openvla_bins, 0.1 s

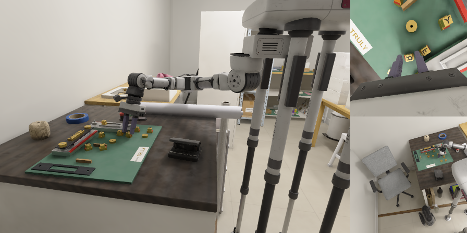R -206 62 916, -18 98 5, -86 -18 47, 32. Base. Camera 404, 1 -94 -33

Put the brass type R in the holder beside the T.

128 128 128 128 128 128 1 128 128 128
